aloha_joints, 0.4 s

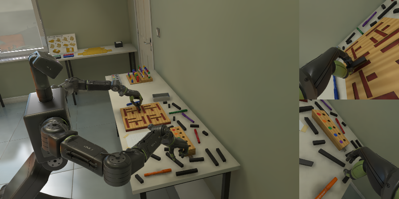R joints 80 56 -88 99 62 -52 37, 562 -246 70, 2 1 -100, 97 25 2, 27, tips 15 26 124, 24 68 125, 6 68 126, -10 40 66, -21 39 60. L joints 57 72 -65 91 63 -37 19, 567 430 60, 21 3 -98, -97 12 -20, 10, tips 16 -34 124, 24 -58 126, 7 -59 125, -10 -43 56, -22 -42 51. Torso joints 325. Base. Camera 153 -1114 832, 28 86 -42, 94 -34 -7
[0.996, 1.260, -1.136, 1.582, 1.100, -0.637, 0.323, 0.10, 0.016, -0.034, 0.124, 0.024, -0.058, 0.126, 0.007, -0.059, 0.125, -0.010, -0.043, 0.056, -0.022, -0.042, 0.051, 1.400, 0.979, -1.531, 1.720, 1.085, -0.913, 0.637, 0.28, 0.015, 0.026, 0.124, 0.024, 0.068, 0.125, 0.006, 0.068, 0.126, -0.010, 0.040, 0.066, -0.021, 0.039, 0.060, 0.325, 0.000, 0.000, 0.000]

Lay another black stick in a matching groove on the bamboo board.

[0.986, 1.258, -1.136, 1.585, 1.083, -0.625, 0.337, 0.00, 0.017, -0.050, 0.119, 0.022, -0.049, 0.122, 0.006, -0.051, 0.122, -0.011, -0.043, 0.056, -0.021, -0.041, 0.051, 1.396, 0.972, -1.530, 1.725, 1.073, -0.916, 0.652, 0.28, 0.015, 0.027, 0.123, 0.024, 0.068, 0.126, 0.006, 0.068, 0.126, -0.010, 0.041, 0.066, -0.021, 0.040, 0.059, 0.325, 0.000, 0.000, 0.000]
